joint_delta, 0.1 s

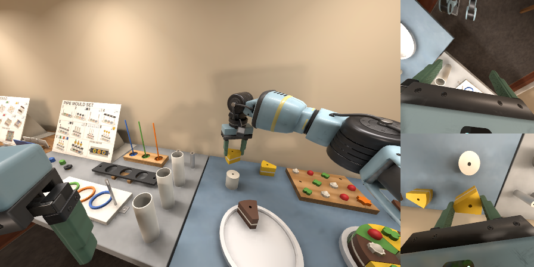R joints 136 34 -98 63 -80 95 -141, 647 -294 111, 1 0 -100, 19 98 0, 59. L joints 154 37 -79 120 128 -102 89, 341 134 244, 0 0 -100, 0 100 0, 110. Torso joints 326. Base. Head -16 25. Camera 229 -25 420, 87 -25 -42, -28 -96 0

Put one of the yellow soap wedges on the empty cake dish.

R528559510667519512730494 B500500500 E500500
